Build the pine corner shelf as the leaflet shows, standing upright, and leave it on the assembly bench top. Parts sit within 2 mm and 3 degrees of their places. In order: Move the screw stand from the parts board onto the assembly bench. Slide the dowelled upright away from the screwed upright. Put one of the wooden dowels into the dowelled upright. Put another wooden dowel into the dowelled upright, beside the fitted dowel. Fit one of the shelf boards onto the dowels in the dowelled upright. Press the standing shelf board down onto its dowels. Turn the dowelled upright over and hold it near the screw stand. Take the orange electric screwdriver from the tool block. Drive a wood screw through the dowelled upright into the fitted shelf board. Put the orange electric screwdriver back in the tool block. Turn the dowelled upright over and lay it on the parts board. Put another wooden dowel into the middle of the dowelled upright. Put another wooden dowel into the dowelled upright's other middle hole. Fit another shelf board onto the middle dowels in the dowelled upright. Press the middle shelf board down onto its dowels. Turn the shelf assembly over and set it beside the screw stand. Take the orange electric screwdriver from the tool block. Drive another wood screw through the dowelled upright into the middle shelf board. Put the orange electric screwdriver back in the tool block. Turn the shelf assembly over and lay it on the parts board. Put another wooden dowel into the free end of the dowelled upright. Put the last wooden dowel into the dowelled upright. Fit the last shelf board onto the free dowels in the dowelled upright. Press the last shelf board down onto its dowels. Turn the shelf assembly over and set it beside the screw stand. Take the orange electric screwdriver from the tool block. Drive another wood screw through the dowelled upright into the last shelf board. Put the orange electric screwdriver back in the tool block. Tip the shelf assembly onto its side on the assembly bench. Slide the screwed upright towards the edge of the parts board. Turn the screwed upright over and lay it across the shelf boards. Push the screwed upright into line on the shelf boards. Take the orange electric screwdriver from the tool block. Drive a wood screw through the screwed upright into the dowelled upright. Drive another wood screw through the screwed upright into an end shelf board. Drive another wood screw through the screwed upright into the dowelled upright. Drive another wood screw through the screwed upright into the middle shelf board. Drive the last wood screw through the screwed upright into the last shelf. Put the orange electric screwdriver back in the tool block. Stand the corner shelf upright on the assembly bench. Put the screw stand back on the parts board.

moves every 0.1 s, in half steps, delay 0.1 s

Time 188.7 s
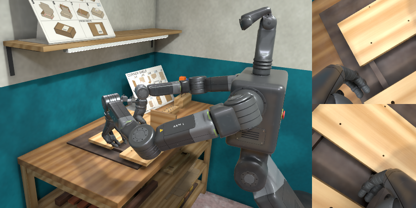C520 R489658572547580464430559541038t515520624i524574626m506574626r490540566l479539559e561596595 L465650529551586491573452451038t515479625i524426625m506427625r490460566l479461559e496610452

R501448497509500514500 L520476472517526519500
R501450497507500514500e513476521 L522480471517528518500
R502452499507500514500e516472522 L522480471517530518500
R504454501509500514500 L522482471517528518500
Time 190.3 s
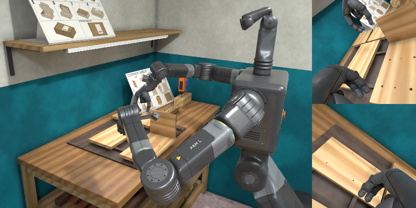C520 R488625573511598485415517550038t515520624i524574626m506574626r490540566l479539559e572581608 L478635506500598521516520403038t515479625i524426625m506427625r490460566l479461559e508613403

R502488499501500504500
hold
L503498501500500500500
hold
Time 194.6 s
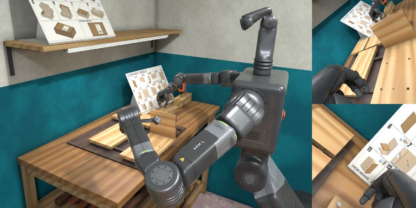C520 R517654667500600500413500550008t515530624i516563625m506544575r490540566l479539560e607593621 L480634504497597525509525404038t515479625i524426625m506427625r490460566l479461559e510612399

hold
R499496496
hold
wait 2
R504514499
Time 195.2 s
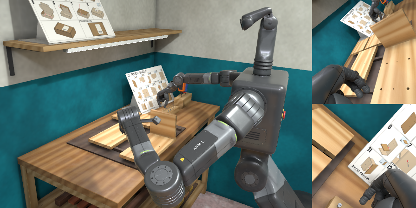C520 R516654667500600500413500550008t515530624i516563625m506544575r490540566l479539560e607593621 L480634504497597525509525404038t515479625i524426625m506427625r490460566l479461559e510612399

R506532498
R505536496e495510498
R504530499e493506498
R502514499502500499500
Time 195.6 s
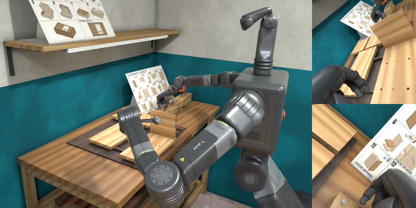C520 R517660667500600500413500550008t515530624i516563625m506544575r490540566l479539560e606595621 L480634504497597525509525404038t515479625i524426625m506427625r490460566l479461559e510612399

hold
hold
Rt500503500i500498500
Rt500505500i500496500
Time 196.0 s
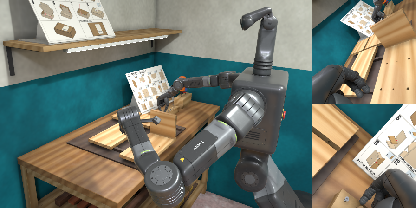C520 R517662667500600501413500550008t515530624i516563625m506544575r490540566l479539560e606595621 L480634504497597525509525404038t515479625i524426625m506427625r490460566l479461559e510612399

Rt500505500
Rt500505500i500496500
Rt500504500i500496500
Rt500504500i501496500
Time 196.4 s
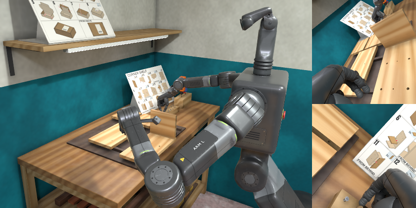C520 R517662667500600501413500550001t515535624i516559625m506544574r490540566l479539560e606595620 L480634504497597525509525404038t515479625i524426625m506427625r490460566l479461559e510612399

Rt500504500
Rt500503499i500496499r500500499
Rt501507497i501492497m500500497r500500497l500500498
Rt501511496i502489496l501500497
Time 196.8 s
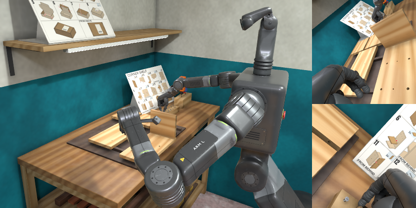C520 R517662667500600501413500550000t515538625i516557626m506544574r490540566l479539560e606595620 L480634504497597525509525404038t515479625i524426625m506427625r490460566l479461559e510612399

Rm500500497r500500497
Rt501511496i502489496m500500497r500500497l501501497
Rm500500497r500500497
Rm500500497r500500497l500500498
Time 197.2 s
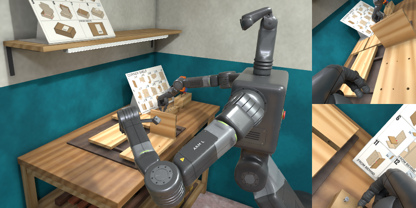C520 R517662667500600501413500550000t515538624i517556625m506544571r490540563l479539557e606595621 L480634504497597525509525404038t515479625i524426625m506427625r490460566l479461559e510612399

Rm500500497r500500497l500500498
hold
Rm500500497r500501497l500501498
hold
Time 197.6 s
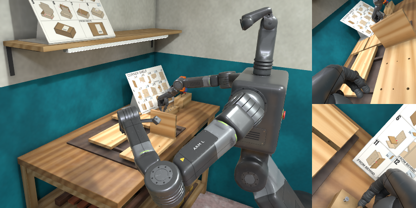C520 R517662667500600501413500550000t515538624i517556625m506544567r490540559l479540554e606595621 L480634504497597525509525404038t515479625i524426625m506427625r490460566l479461559e510612399

Rt502511497m500500497l500501498
hold
Rm500501498r500501499l500501499
R501482497
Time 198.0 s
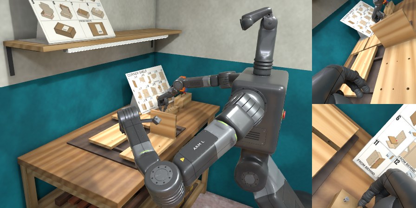C520 R517662667500600501413500550000t515538624i517556625m506544564r490541557l478541552e606595621 L480634504497597525509525404038t515479625i524426625m506427625r490460566l479461559e510612399

R501454497500498500500
R498428488500492500500r499502499
R495412472500486500500
R489408449500480500500
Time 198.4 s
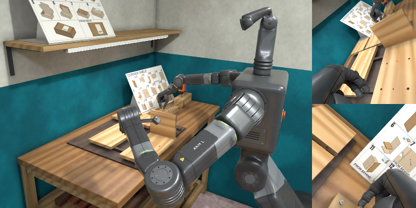C520 R517654667500600501412500548000t515538624i517556625m506545563r490542556l478542551e607592621 L480634504497597525509525404038t515479625i524426625m506427625r490460566l479461559e510612399

R485412431500478500500
R482422415500476500500
R479430408498476501500e508472504
R478438404497476499500
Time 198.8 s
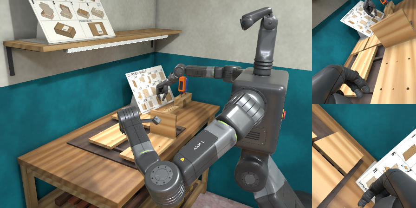C520 R514636653500600501406499534000t515538624i517556625m506545563r489543556l478542551e611586623 L480634504497597525509525404038t515479625i524426625m506427625r490460566l479461559e510612399

R478444400499476498500
R477452396500476500500
R477458396498476501500
R474460395498476501500
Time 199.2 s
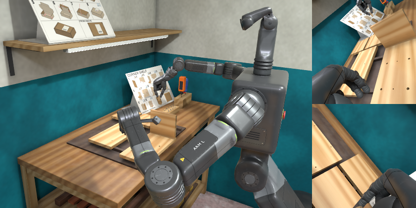C520 R509625633500600501402500517000t515538624i517556625m506545563r489543556l478542551e610582623 L480634504497597525509525404038t515479625i524426625m506427625r490460566l479461559e510612399

R476466392500476500500
R476474392500478500500e462488494
R474478388498476501500
R474486388497476499500
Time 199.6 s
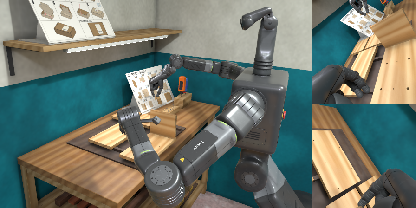C520 R503618611500600501400500501000t515538624i517556625m506545563r489543556l478542551e604581622 L480634504497597525509525404038t515479625i524426625m506427625r490460566l479461559e510612399

R475496390500478500500
R475506390500478500500
R478518391498476501500
R477532396498476501500e448514478
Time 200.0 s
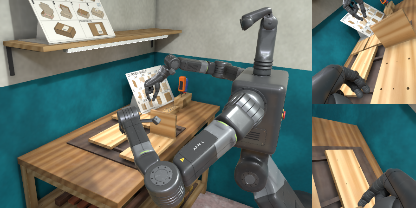C520 R497618587500600500401500484000t515538624i517556625m506545563r489543556l478542551e593581619 L479634504497597525509525404038t515479625i524426625m506427625r490460566l479461559e510612399

R480548403500476500500e449520475
R484566417500478500500e456532475
R487584431500476500500e464542476
R489592449498478501500e476542481
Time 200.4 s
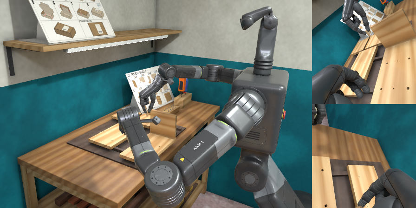C520 R493628567500600500406501467000t515538624i517556625m506545563r489543556l478542551e583586614 L479634504497597525509525404038t515479625i524426625m506427625r490460566l479461559e510612399

R493592468499480503500e485546482
R499584484499482503500e495544487
R502570493500486500500
R503546497500492500500
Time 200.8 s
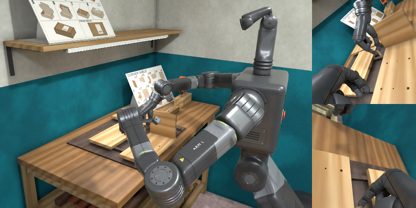C520 R491647559500600500412500453000t515538624i517556625m506545563r489543556l478542551e579595610 L479634504497597525509525404038t515479625i524426625m506427625r490460566l479461559e510612399

R502518499
hold
hold
Rt503511496
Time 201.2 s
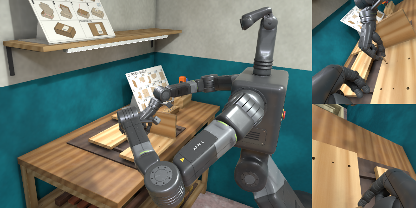C520 R491653558500600500414500450000t515538624i517556625m506545563r489543556l478542551e579598609 L479634504497597525509525404038t515479625i524426625m506427625r490460566l479461559e510612399

hold
R503496501
R503496503
hold
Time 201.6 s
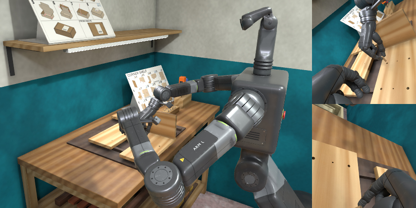C520 R491653559500600500414500450000t517539624i517556625m506545563r489543556l478542551e579598609 L479634504497597525509525404038t515479625i524426625m506427625r490460566l479461559e510612399

hold
hold
R502506499506500504500
R500514500509500508500
R501518497508500506500
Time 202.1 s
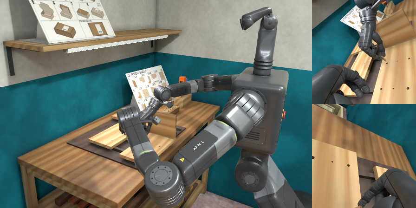C520 R491653559499600501414500450000t517539624i517556625m506545563r489543556l478542551e579598610 L479634504497597525509525404038t515479625i524426625m506427625r490460566l479461559e510612399

R502518499506500504500
R502518499
R503516501
hold
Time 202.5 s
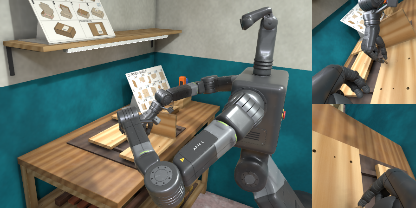C520 R490658559496600506414499450000t516538624i517556625m506545563r489543556l478542551e579600609 L479634504497597525509525404038t515479625i524426625m506427625r490460566l479461559e510612399

hold
hold
R502498499500500500500
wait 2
Rt501511496
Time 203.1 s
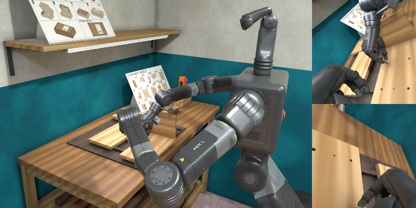C520 R490658559495600506414499450000t516538624i517556625m506545563r489543556l478542551e579600609 L479634504497597525509525404038t515479625i524426625m506427625r490460566l479461559e510612399

R502498499
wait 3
Rt501508498i501493498
Rt500502499i500498499
Rt500499500i500501500
Rt500499500i500501500
Rt500498500i500502500
Rt500498500i499503500
Rt500495500i499505500m500500502r500499502l500500501
Rm500498504r500498504l501498503
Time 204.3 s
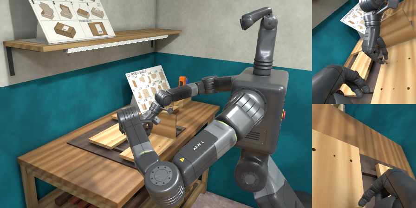C520 R490658559496600506414499450002t516535624i516559625m506545563r489543556l478542551e579600609 L479634504497597525509525404038t515479625i524426625m506427625r490460566l479461559e510612399

Ri499503500m500497506r501497505l501497504
Rt499498500m500500505r500499506l500499504
Ri500501500m500500504r500500504l500500503
Rm500501504r500500504l500500503
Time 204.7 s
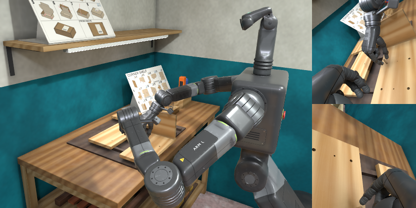C520 R490658559496600506414499450007t515531624i515563625m507543569r490540562l478540556e579600609 L479634504497597525509525404038t515479625i524426625m506427625r490460566l479461559e510612399

Rm500499503r500500502
Rm500500502r500500502
Rm500500502r500500502l501500502
R503492501
R503474501500502500500
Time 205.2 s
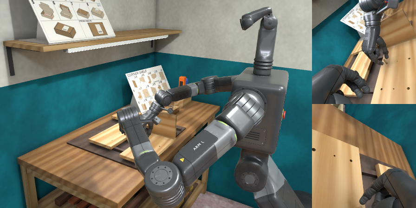C520 R490658559495600506414499450008t515530624i516563625m507543573r490541565l478539558e579600609 L479634504497597525509525404038t515479625i524426625m506427625r490460566l479461559e510612399

R503450503500504500500
R504424507499510498500
R507408514499518498500
R510402528498522501500
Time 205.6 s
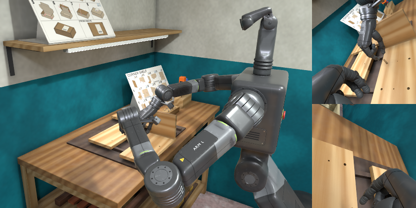C520 R490649560496600506412499453008t515530624i516563625m507543574r490540566l479539560e580596610 L479634504497597525509525404038t515479625i524426625m506427625r490460566l479461559e510612399

R514408546498522501500
R518416564498522501500e532454525
R522430577497522499500
R525448586499520498500
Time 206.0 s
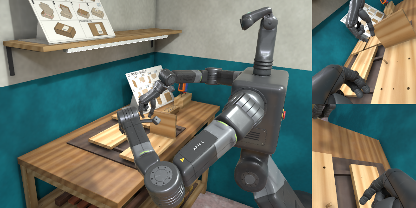C520 R493630569497600505405498468008t515530624i516563625m507543574r490540566l479539560e584587615 L479634504497597525509525404038t515479625i524426625m506427625r490460566l479461559e510612399

R526460595500520500500
R528474600498522501500
R528484600497522499500
R529494604499522498500e549490515
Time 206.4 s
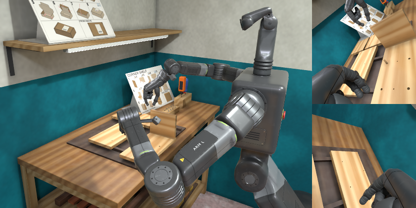C520 R498621588498600504402498483008t515530624i516563625m507543574r490540566l479539560e595583620 L479634504497597525509525404038t515479625i524426625m506427625r490460566l479461559e510612399

R531500602500522500500
R531506602500522500500
R527512598498520501500
R528518600498522501500
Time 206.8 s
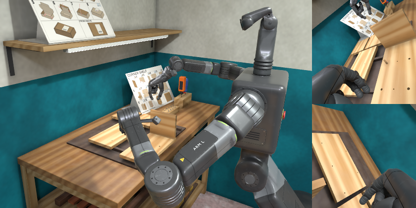C520 R504621610499600503400499499008t515530624i516563625m507543574r490540566l479539560e605582622 L479634504497597525509525404038t515479625i524426625m506427625r490460566l479461559e510612399

R529522602500522500500
R527524598500522500500
R529530596499522498500e520500502
R529534596500522500500
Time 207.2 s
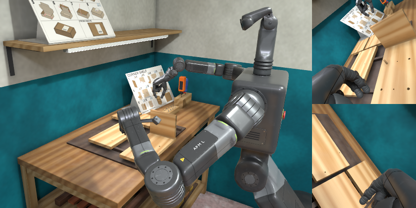C520 R509626631499600502401499514008t515530624i516563625m507543574r490540566l479539560e611584623 L480634504497597525509525404038t515479625i524426625m506427625r490460566l479461559e510612399

R527534597500522500500
R525538593498522501500
R525544591500522500500
R524550587500522500500
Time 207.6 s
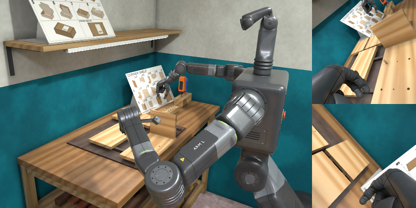C520 R515634651500600501405500530008t515530624i516563625m507543574r490540566l479539560e613585623 L480634504497597525509525404038t515479625i524426625m506427625r490460566l479461559e510612399

R524552583500520500500
R522556571500520500500
R518558557500518500500
R509554533500512500500
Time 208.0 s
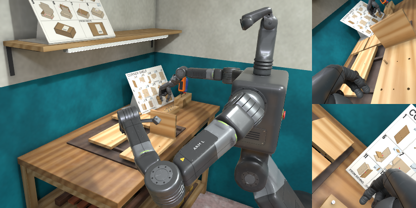C520 R520646669500600500410500544008t515530624i516563625m507543574r490540566l479539560e610590622 L480634504497597525509525404038t515479625i524426625m506427625r490460566l479461559e510612399

R505542513502508499500
R503522501
R502506499
hold
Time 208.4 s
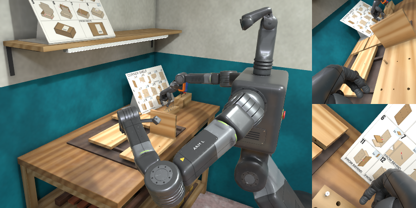C520 R521655674501600500414501550008t515530624i516563625m507543574r490540566l479539560e607594621 L480634504497597525509525404038t515479625i524426625m506427625r490460566l479461559e510612399

hold
R501496497
Re501492502
R501506497
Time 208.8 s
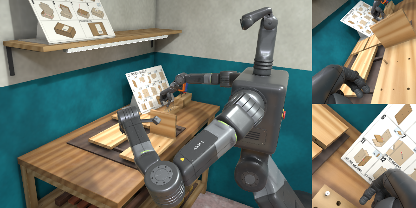C520 R521655674501600500413501550008t515530624i516563625m507543574r490540566l479539560e607594621 L480634504497597525509525404038t515479625i524426625m506427625r490460566l479461559e510612399

R501520497499500503500
R499528496
R499526498
R499516496
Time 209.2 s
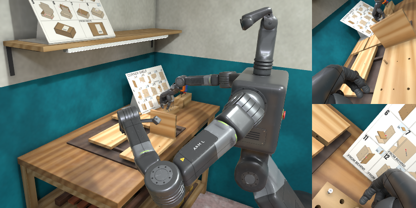C520 R521660674500600499413500550008t515530624i516563625m507543574r490540566l479539560e606595621 L480634504497597525509525404038t515479625i524426625m506427625r490460566l479461559e510612399

hold
R501498497
hold
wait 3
R501498496
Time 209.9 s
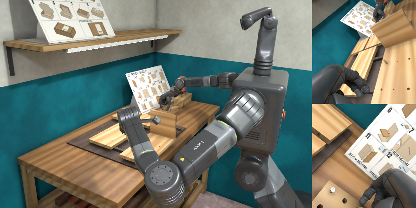C520 R521662674500600500413500550008t515530624i516563625m507543574r490540566l479539560e605596620 L480634504497597525509525404038t515479625i524426625m506427625r490460566l479461559e510612399

hold
hold
Rt500501500
Rt500505500i500496500
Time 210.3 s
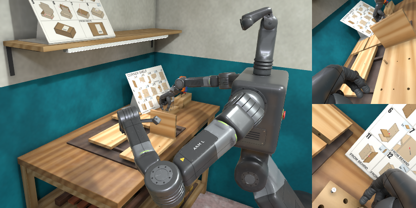C520 R521662673500600500413500550008t515530624i516563625m507543574r490540566l479539560e605596620 L480634504497597525509525404038t515479625i524426625m506427625r490460566l479461559e510612399

hold
Rt500505500i500495500
Rt500505500i500495500
Rt500505500i501495500
